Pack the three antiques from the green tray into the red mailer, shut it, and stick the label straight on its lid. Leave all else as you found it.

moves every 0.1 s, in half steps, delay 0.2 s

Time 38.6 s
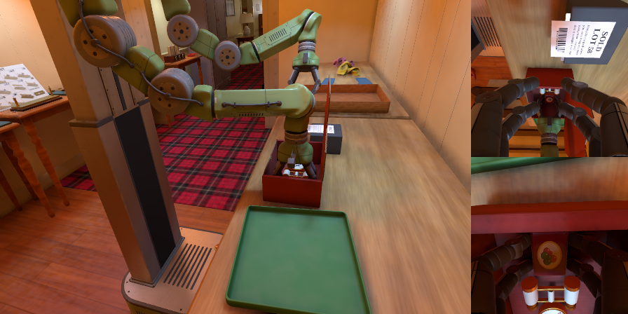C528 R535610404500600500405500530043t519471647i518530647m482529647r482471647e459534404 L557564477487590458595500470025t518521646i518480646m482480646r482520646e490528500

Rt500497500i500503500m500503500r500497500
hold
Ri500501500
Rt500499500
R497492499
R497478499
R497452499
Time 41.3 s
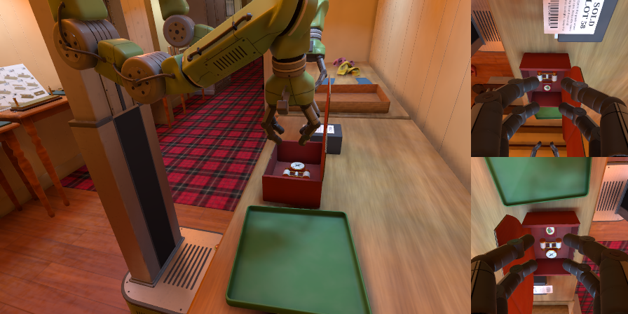C528 R529555376512594532405502530032t519476646i518524646m482524646r482477647e458521385 L560554464486590459595500468025t518521646i518480646m482480646r482520646e496517495

R552508484t500502500i500499500m500498500r500501500 L540510473499500498500
R520504498t500503499i500496499m500497499r500504499 L527506485
R501498504499502496500t500506498i500492498m500493498r500508498 L515502493
Rt500500501i500501501m500501501r500499501 L504498499
Rt500498501r500496501
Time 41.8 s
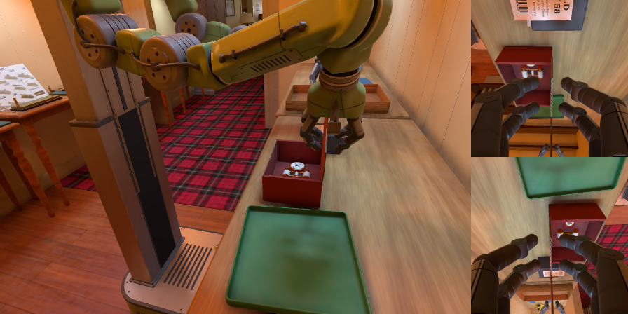C528 R544557369512590542404499529023t519480646i518519646m482520646r482481646e468515379 L571557455485590459595501468025t518521646i518480646m482480646r482520646e504516491

hold
hold
hold
hold
hold
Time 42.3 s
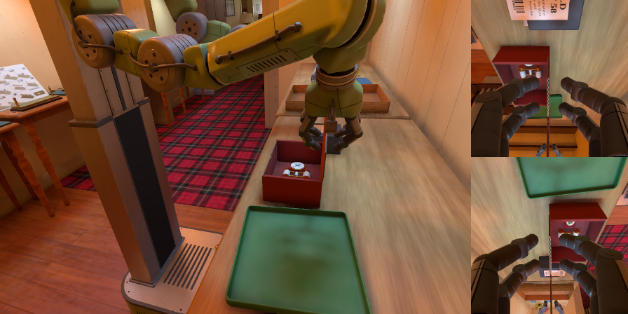C528 R544557369513590542405500530025t519479646i518520647m482521647r482479646e468515379 L571557455486590459595500468025t518521646i518480646m482480646r482520646e504516491

R495498504
hold
hold
hold
R500510506 L497512497
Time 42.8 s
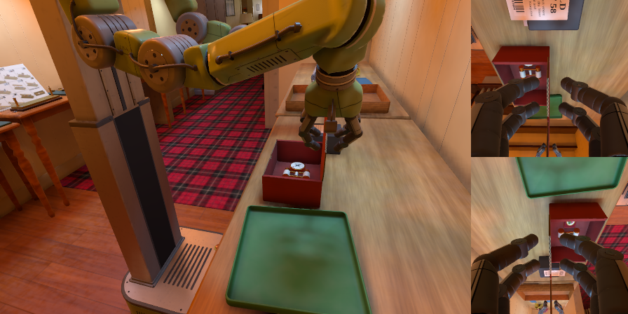C528 R544557370513590542405500530025t519479646i518520647m482521647r482479646e468515379 L571557455486590459595500468025t518521646i518480646m482480646r482520646e504516491

R500524513 L493526492
R502536518 L489538487500498500500
R503544522 L488544483
R502538520 L490540482
R500526515500500500500 L494526487
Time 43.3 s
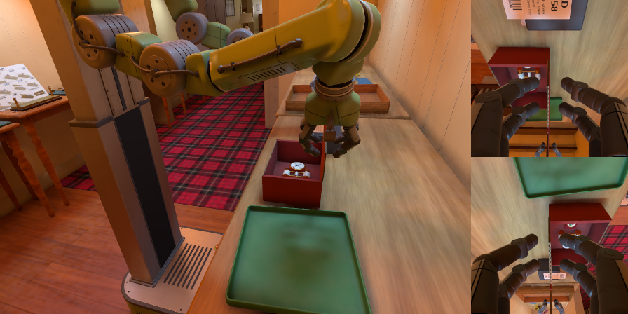C528 R545565373513590542404500530025t519479646i518520647m482521647r482479646e467519381 L570565452486590459595500469025t518521646i518480646m482480646r482520646e502520490

R500512506 L496512495
R499502503
hold
hold
hold
hold
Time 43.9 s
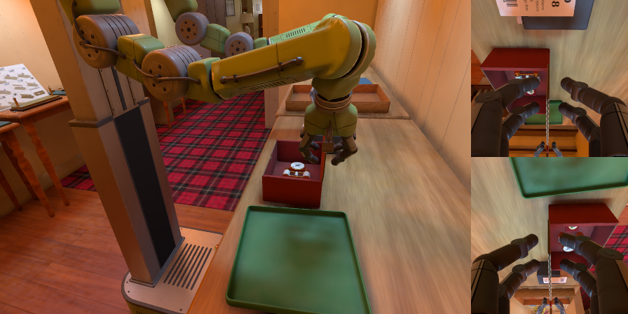C528 R545568375513590542404500530025t519479646i518520647m482521647r482479646e467520382 L569569451486590459595500469025t518521646i518480646m482480646r482520646e502521490

R498500501 L497498499
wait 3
Rt500505500i500494500m500495500r500504500 Lt500495500i500505500m500505500r500495500
hold
Rt500505500i500494500m500494500r500504500 Lt500495500i500505500m500505500r500495500
Rt500505500i500494500m500494500r500505500 Lt500495500i500505500m500505500r500495500
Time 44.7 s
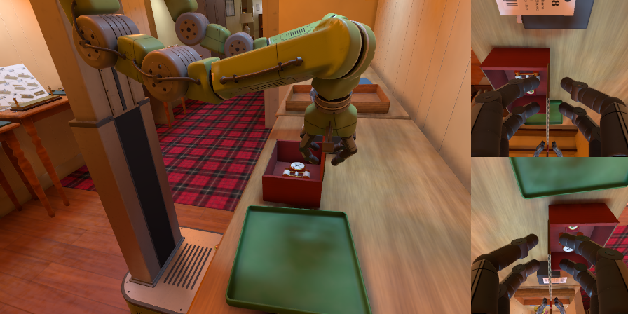C528 R545568375513590542404500530020t519482646i518518647m482519647r482481646e467520382 L569569450486590459595500469021t518518646i518482647m482482647r482518647e502521490

Rt500505500i500494500m500494500 Lt500495500i500505500m500505500r500495500
Rt500505500i500494499m500494499r500505500 Lt500495500i500505500m500505500r500495500
Rt500505500i500494499m500494499r500505500 Lt500495500i500505500m500505500r500495500
Rt500505500i500494500m500495500r500505500 Lt500495500i500505500m500505500r500495500
Rt500505500m500496500r500505500 Lt500495500i500505500m500505500r500495500
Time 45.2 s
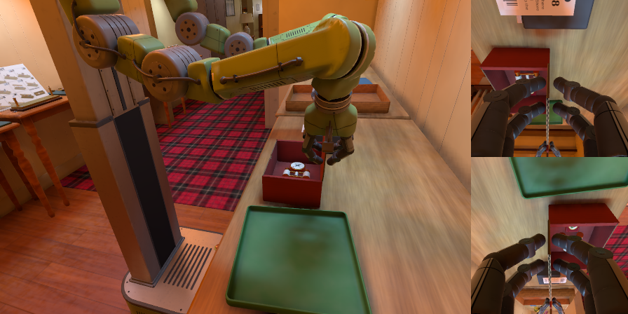C528 R545568375513590542404500530004t519490646i518509647m482510646r482487646e467520382 L569569450486590459595500469006t518511646i518489647m482489647r482511647e502521490

Rt500499500i500501500m500496500r500505500 Lt500498500i500501500m500503500r500497500
Rt500502500i500498499m500499500r500501500 Lt500497498i500506497m500506497r500495497
Rt500506497i500491496m500494497r500505497 Lt500494496i500511494m500511494r500490494
Rt500509496i500486494m500489495r500510495 Lt500491495i500514493m500513493r500487493
Rt500511495i500484493m500486493r500513494 Lr500488494
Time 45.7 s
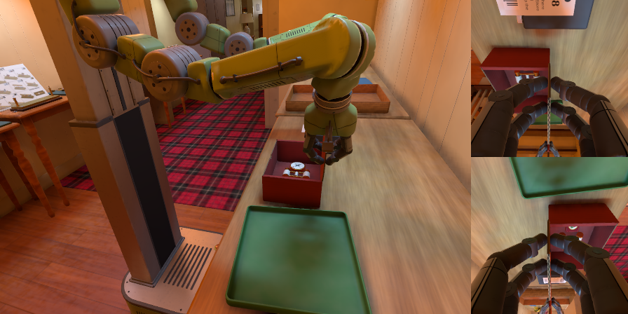C528 R545568375513590542404500530001t519491647i518508647m482507647r482491647e467520382 L569569450486590459595500469000t518507647i518492647m482492647r482508647e502521490

Li500512495
hold
Rm500488494
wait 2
R492498502500510500500 L492496502498490501500
R487498504500520500500 L485494507497478499500
R480496508500534500500 L477494507499464498500
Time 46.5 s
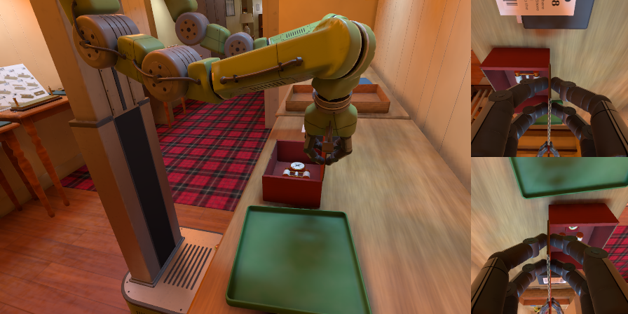C528 R545568375513590542405500530000t519492647i518506647m482506646r482492646e467520382 L569569450487590458595500470000t518507646i518493646m482493646r482507646e502521489

R474496512499548498500 L472496505500452500500
R472498517499560498500 L467498502498442501500
R473500521500566500500 L466498498498434501500
R476500524503566501500 L467498494499432503500
R479500527503566501500 L467498489499432503500
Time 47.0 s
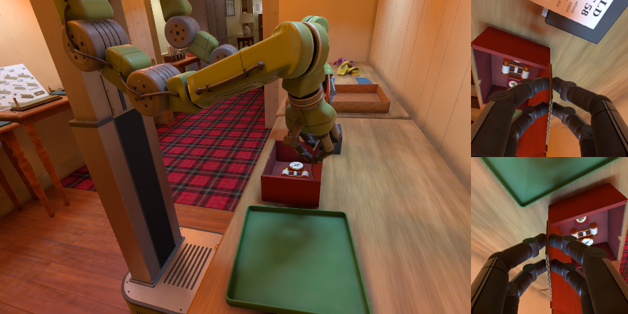C528 R540568378532590530430501571000t519492647i518506647m482507646r482493646e451531390 L563568451509590457598499517000t518508646i518494646m482492646r482506646e484532492

R484500530500568500500 L470500484498432501500t500491496i500510495r500490495
R487500533500568500500 L471500482498432501500
R490500535501566497500 L473498479497434499500
R490502535501564496500 L474498477497436497500
R489504533500560492500 L474502479496440493500
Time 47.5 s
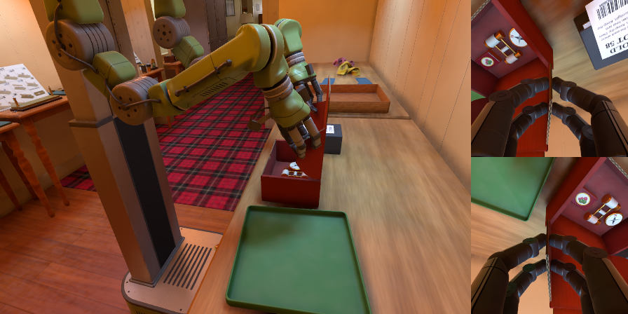C528 R536568385544590506484501599000t519492647i518506647m482506646r482492646e438538400 L556568447532589469570500572000t518508646i518493646m482492646r482507646e467539492

R489508533500554485500 L473506481493444490500
R488510529498548482500 L472508484489452485500
R483514526499542477500 L471512486487458479500
R480518523497530471500 L470516493488470474500
R476522518494518468500 L471520501487482471500
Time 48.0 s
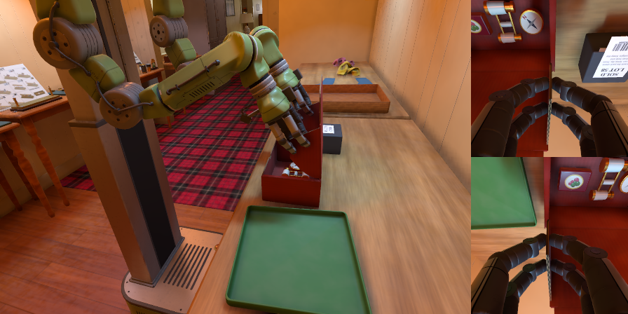C528 R533570392553583482532500595000t519492647i518506647m482506646r482492646e426541404 L549570443554583484528500596000t518508646i518493646m482493646r482507646e455542495

R473526513492508467500 L470524505486492469500
R473530508489502464500 L471526507487498464500
R475534506489496464500 L474530510489502464500
R476534503487494464500 L478532511491504463500
R478536503487496464500 L482532508491504463500
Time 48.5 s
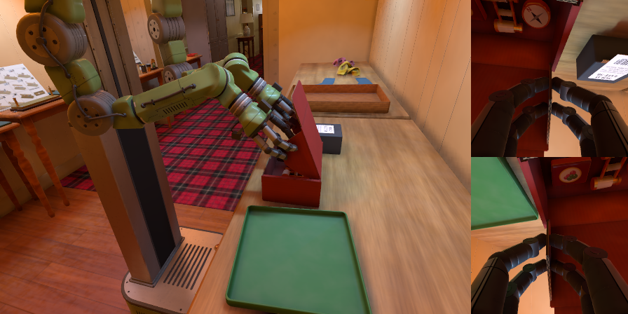C528 R527576395574562472538496592000t519492647i518506647m482507646r482492646e405543402 L543577444577561481521504598000t518508646i518493646m482493646r482507646e439544509

R482534502488496468500 L483530505492504467500
R488528502490496476500t500511495i500487494m500487494r500511495 L487524504494504475500
R492520502493496483500 L492516502495504483500
R496510501 L496508501497502490500
hold
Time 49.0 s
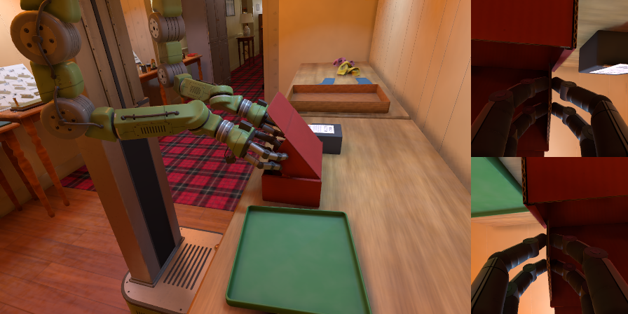C528 R523583396587539470534497594000t519492647i518506647m482506646r482492646e395543398 L539583446589539475526504596000t518507646i518493646m482493646r482507646e433543518

hold
Lt500493497i500508497m500509496r500492497
Lt500498499i500503499m500503499r500497499
Lt500501500i500499500m500499500r500501500
Lt500501500i500499500m500499500r500501500
Lt500501500i500498500m500499500r500501500
hold
L498498501
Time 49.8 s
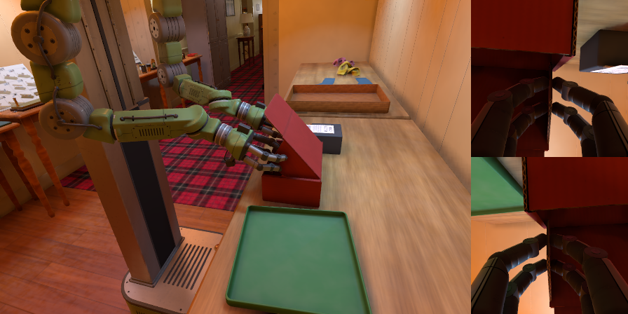C528 R523583396588538470534497594000t519492647i518506647m482506646r482492646e395543398 L539583446589537474526504596002t518510646i518492646m482491646r482509646e433543518

L491494505504504499500r500500499
L476486512508508500500t500499499
L441468519
L416452520504506499500
L432448509521518500500
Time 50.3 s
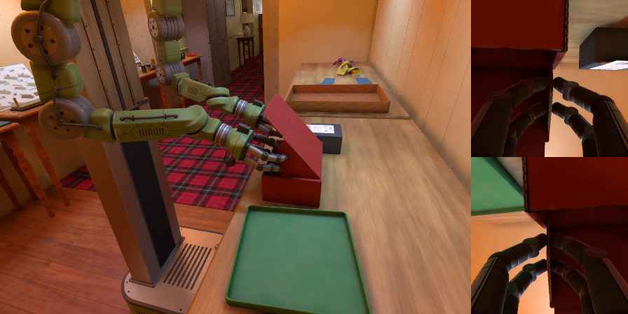C528 R523583396588538470534497594000t519492647i518506647m482506646r482492646e395543398 L533580448588538473529500596004t518511646i518491646m482491646r482510646e430541524

L463450495540530502500i500499500m500499500
L481450481549536502500t500501501m500498500r500501501
L490448474551538501500i500499500
L492446473551540503500i500499500
L492446473551540503500
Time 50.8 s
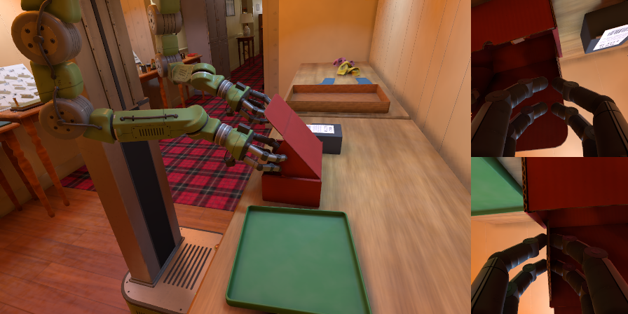C528 R523583396588538470534497594000t519492647i518506647m482506646r482492646e395543398 L522566446580550466553471580005t518511646i518490646m482490646r482511646e428536531

L491446471551540503500
L491446471553540502500
L491446471553540502500
L491446471551538503500
L491446471551538503500
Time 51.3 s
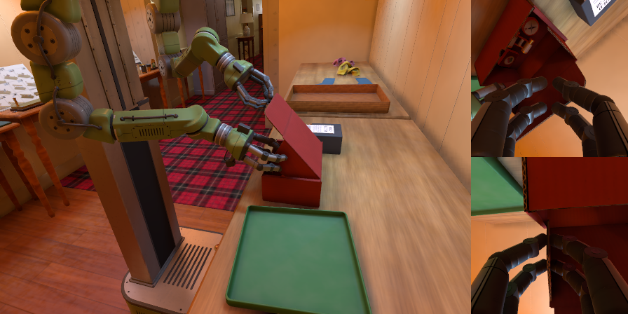C528 R523583396588538470534497594000t519492647i518506647m482506646r482492646e395543398 L519552439565568467575444535006t518511647i518489646m482489646r482511647e437536518

L493448471551540503500
L495460472551538503500
L500478475545534503500
L509502481528522502500
R500502500 L513520489
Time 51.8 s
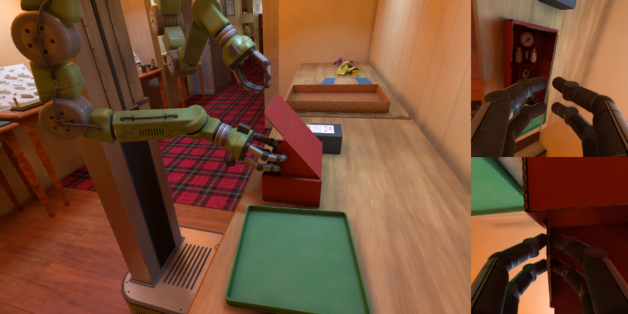C528 R523583396588538470534497594000t519492647i518506647m482506646r482492646e395543398 L517541431555582481579442481006t518511647i518489646m482489646r482511647e449530500

L510518497
hold
L500500500
hold
L500500500t500497500i500502500m500502500r500497500
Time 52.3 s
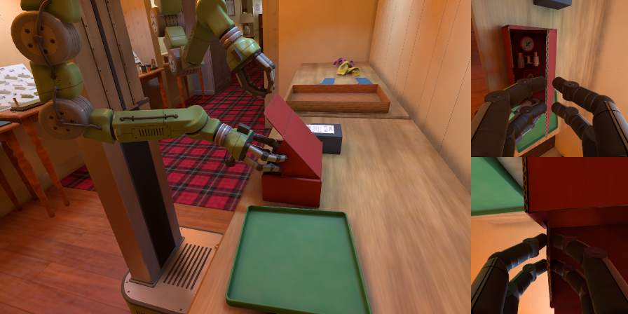C528 R523583396588538470534497594000t519492647i518506647m482506646r482492646e395543398 L519544430554583483579444475006t518511647i518489646m482489646r482511647e451530498

L503506501t500495500i500504500m500505500r500495500
L506514500t500495500r500495500
L508520498t500496500i500504500m500505500r500495500
L508520498t500498499i500503499m500503499r500497499
L508516500t500490495i500513494m500514493r500486493
L508514498t500488494i500516492m500517491r500483491
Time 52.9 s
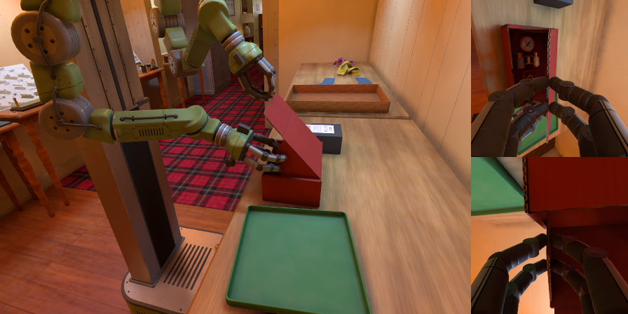C528 R523583396588538470534497594000t519492647i518506647m482506646r482492646e395543398 L521548429554583483579444475000t518506647i518492647m482493647r482507647e451531498

L502512499t500496499i500505498m500506498r500494498
L494516502t500495498i500507497m500508497r500492497
R500500500 L489524504
L485530505
L483536505
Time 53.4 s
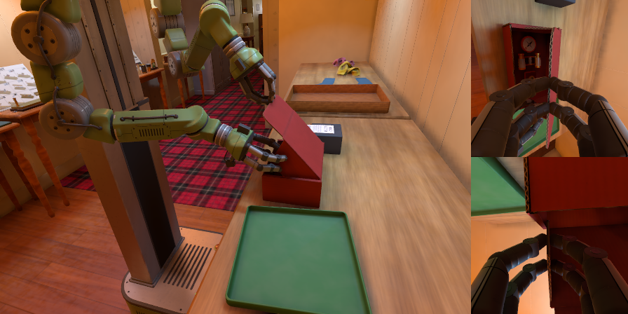C528 R523583396588538470534497594000t519492647i518506647m482506646r482492646e395543398 L520551430554582482579443475000t519505646i518493646m482495646r482506647e450533500

L483536505
Rt500512494i500487494 L490526503
hold
hold
hold
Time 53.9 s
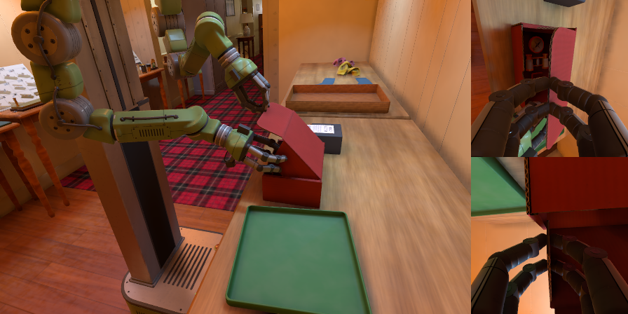C528 R523584396588538470534497594000t519492647i518506647m482506646r482492646e395543398 L517557431554582483579443475000t519504646i518493646m482496646r482504646e447534504

Rt500506497i500493497m500494497r500506497
Rt500499500i500499500m500499500r500501500
Ri500501500m500501500r500499500
Rt500499500i500502500m500502500r500499500
Rt500499500i500503500m500502500r500498500
Rt500498500i500503500m500503500r500498500
Rt500493499i500510500m500508500r500491500
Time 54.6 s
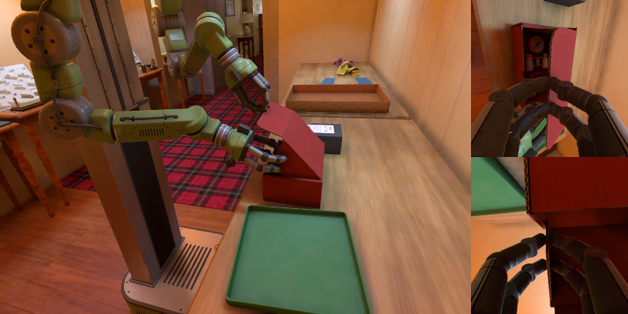C528 R523583396588538470534497594003t519489648i518508647m482508647r482490647e395543398 L517557431554582483579443475000t519504646i518493646m482496646r482504646e447534504

Rt500487498i500514499m500513500r500487500
Rt500485498i500515499m500515500r500486500
Rt500492500r500491500
hold
hold
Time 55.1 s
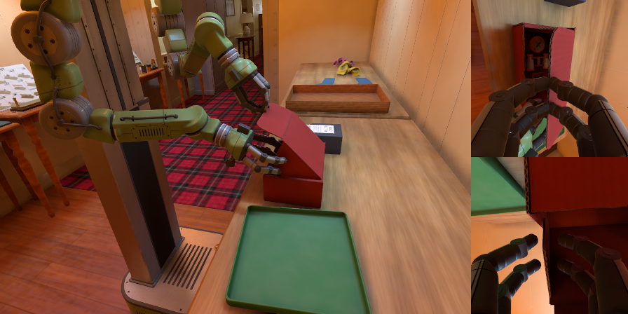C528 R523583396588538470534497594033t519474646i518523647m482522647r482476647e395543398 L516557431554582483579443475000t519504646i518493646m482496646r482504646e447534504

R494498502498500501500
R484492503496498501500
R464482499494496502500
R437470493
R435468472501500502500
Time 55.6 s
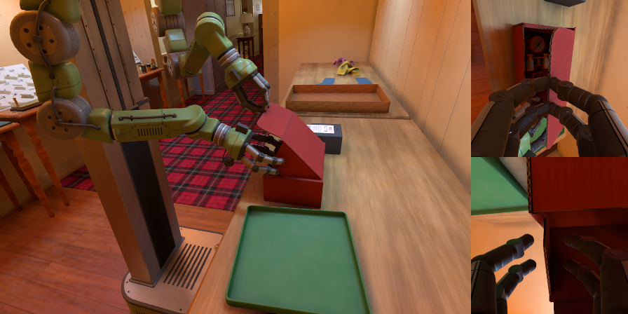C528 R521582396588538470533499595037t519474647i518526646m482526647r482474647e391541397 L517557431554582482579443475000t519504646i518493646m482496646r482504646e447534504

R458472446501500504500
R479476427501500504500
R498472434504502513500
R518468457509504529500
R530468476514500539500
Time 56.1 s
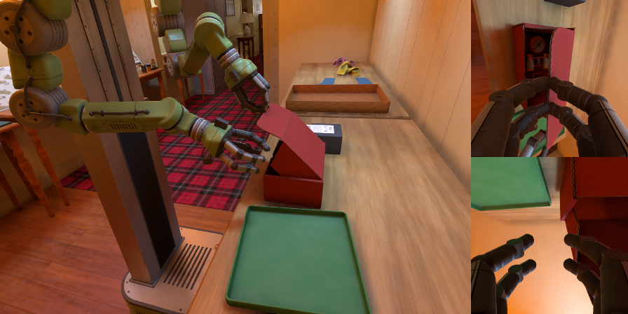C528 R509575384586542471532500595037t519474647i518526646m482526647r482474647e380535408 L516557431554582483579443475000t519504646i518493646m482496646r482504646e447534504

R538466482517498547500
R547464483519498553500
R554464485520500557500
R560466490522500562500
R573476506520500559500
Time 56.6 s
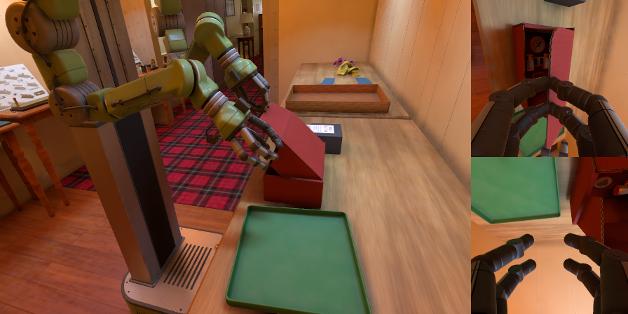C528 R518567377563575479533499595037t519474647i518526646m482526647r482474647e411539406 L516557431554582483579443475000t519504646i518493646m482496646r482503646e447534504

R595496529514500546500
R608516550510500532500e646444486 Le500502500
R606532563508500527500
R599542569507500523500
R600548571507498521500
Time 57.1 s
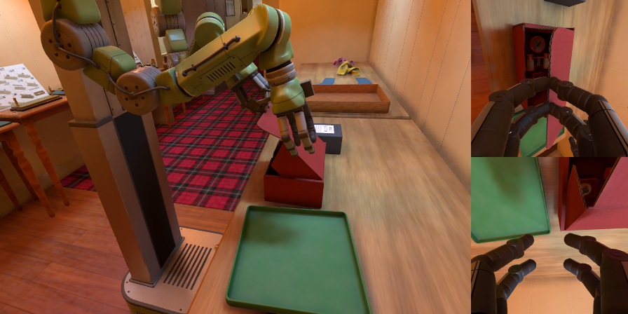C528 R540566384526596492533499594037t519474647i518526646m482526647r482474647e454527400 L517557431554582483579443475000t519504646i518493646m482496646r482503646e447534504

R593550569506498519500
R579558565505500517500
R557566555504500511500
R531570545
R511566534
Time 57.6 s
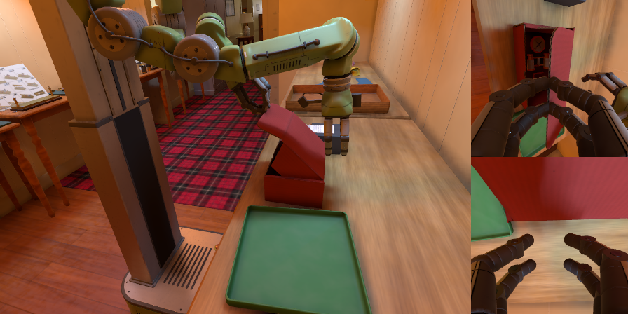C528 R562578400507600498532500595037t519474647i518526646m482526647r482474647e481515403 L517557431554582483579443475000t519504646i518493646m482496646r482503646e447534504

R501554525
R498536515
R498518507
hold
hold
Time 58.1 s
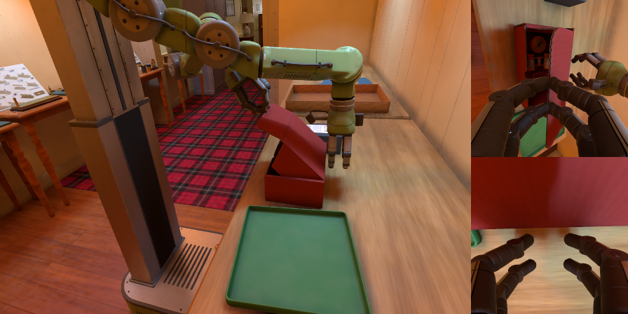C528 R567594409505600498532500595037t519474647i518526646m482526647r482474647e489511407 L517558431554583483579444475000t518505646i518493646m482496646r482503646e447534504

hold
hold
hold
R497500499
hold
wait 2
